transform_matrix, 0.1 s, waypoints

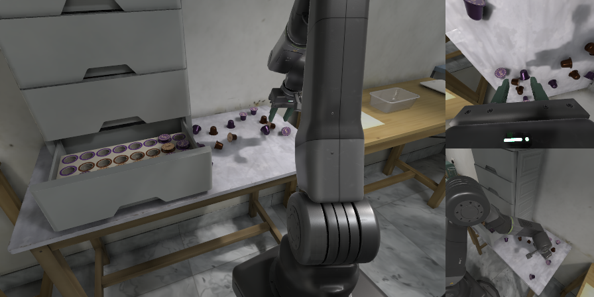R 530 -261 98, 37 -2 -93, 28 96 9, 45. Base. Camera -117 287 536, 74 -37 -57, -45 -89 -1
matrix: -0.885 0.282 0.369 0.530 0.295 0.955 -0.023 -0.261 -0.359 0.089 -0.929 0.098; gripper: 0.045
base: 0.000 0.000 0.000

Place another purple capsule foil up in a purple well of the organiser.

matrix: -0.899 0.275 0.341 0.538 0.285 0.958 -0.022 -0.308 -0.333 0.077 -0.940 0.075
